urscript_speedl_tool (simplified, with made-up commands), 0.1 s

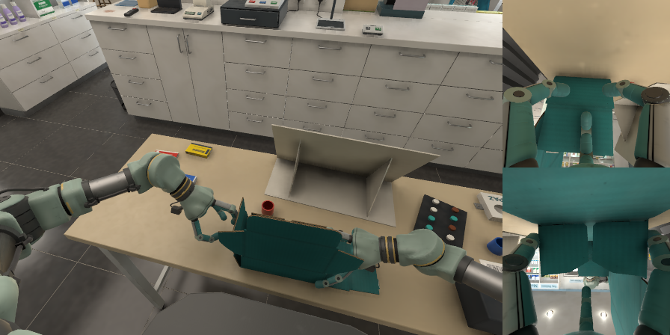R 172 605 303, -87 42 27, -46 -46 -76, 141, tips 0 -79 147, 79 46 141, -57 33 150. L -70 598 359, 62 76 -17, -20 37 91, 53, tips 0 34 136, 30 -18 136, -29 -17 135. Base. Camera 668, 0 71 70, 100 0 0

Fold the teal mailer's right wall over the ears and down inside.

right: speedl(in_tool([0.000, 0.000, 0.000, 0.00, 0.00, 0.00]), a=5)
right: rq_move(0)
right: set_thumb([0.005, -0.010, -0.007])
right: set_index([0.000, 0.000, 0.000])
right: set_middle([0.000, 0.000, 0.000])
left: speedl(in_tool([-0.084, -0.067, 0.047, -0.06, 0.34, -0.04]), a=5)
left: rq_move(160)
left: set_thumb([0.000, 0.000, 0.000])
left: set_index([0.000, 0.000, 0.000])
left: set_middle([0.000, 0.000, 0.000])
set_base([0.000, 0.000, 0.00])
